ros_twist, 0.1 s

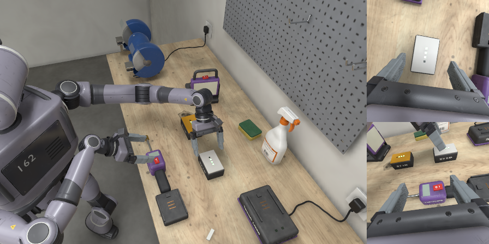R 397 227 135, 59 64 -50, 73 -68 0, 94. L 601 352 101, 33 -34 -88, -71 -70 0, 94. Camera 774 -260 920, -29 62 -73, 90 43 1

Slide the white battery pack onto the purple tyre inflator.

right_twist: {linear: {x: 0.046, y: 0.034, z: -0.082}, angular: {x: 0.00, y: 0.00, z: 0.00}}
right_gripper: {position: 0.094}
left_twist: {linear: {x: 0.029, y: -0.018, z: -0.092}, angular: {x: 0.01, y: 0.00, z: 0.08}}
left_gripper: {position: 0.094}
